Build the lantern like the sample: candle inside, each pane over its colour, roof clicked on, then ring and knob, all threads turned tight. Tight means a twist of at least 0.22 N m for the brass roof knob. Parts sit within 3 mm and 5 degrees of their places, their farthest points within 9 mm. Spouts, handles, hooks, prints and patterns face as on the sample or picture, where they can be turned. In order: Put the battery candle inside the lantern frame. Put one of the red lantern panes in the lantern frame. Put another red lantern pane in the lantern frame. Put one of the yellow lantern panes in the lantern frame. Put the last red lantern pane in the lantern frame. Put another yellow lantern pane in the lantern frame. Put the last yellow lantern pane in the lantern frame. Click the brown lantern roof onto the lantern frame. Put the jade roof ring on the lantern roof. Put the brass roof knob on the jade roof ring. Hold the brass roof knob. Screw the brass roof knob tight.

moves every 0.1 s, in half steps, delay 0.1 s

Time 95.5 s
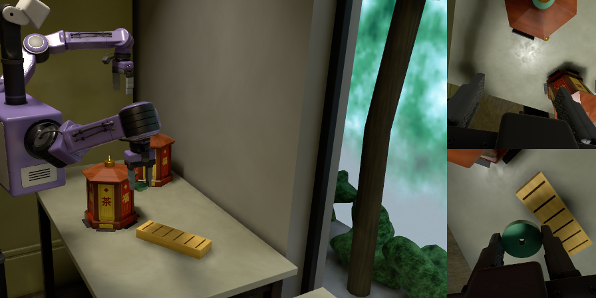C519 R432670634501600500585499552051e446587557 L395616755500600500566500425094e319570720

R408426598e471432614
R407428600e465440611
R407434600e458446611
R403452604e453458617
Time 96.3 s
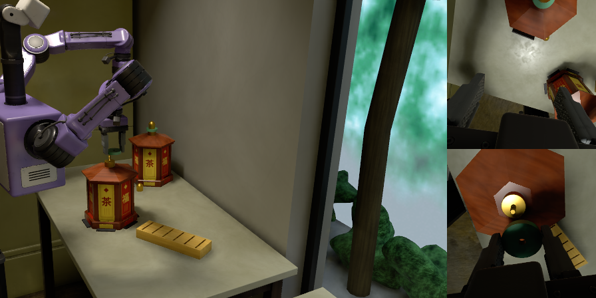C519 R404652664501600500585500552051e434569593 L395616755500600500566500425094e319570720

hold
hold
hold
hold
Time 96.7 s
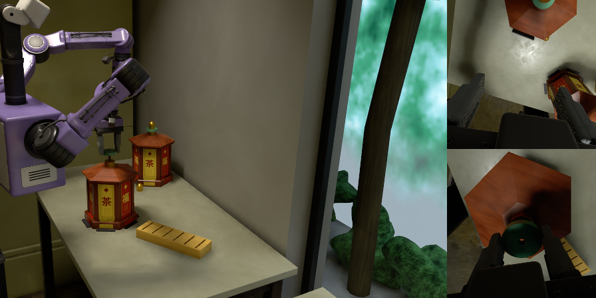C519 R399655669500600500585500552051e432570598 L395616755500600500566500425094e319570720

hold
R500504500
R501510498
R501514498
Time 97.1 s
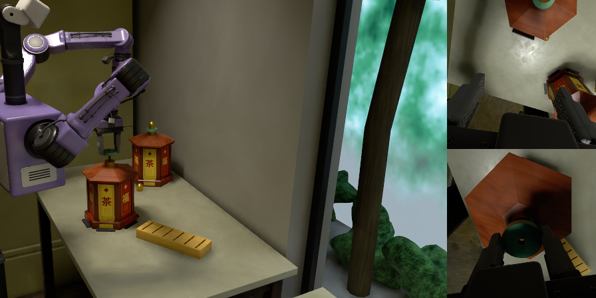C519 R399655670500600500585500552051e432570599 L395616755500600500566500425094e319570720

R501518498
R500524500
R500530500
R500530500
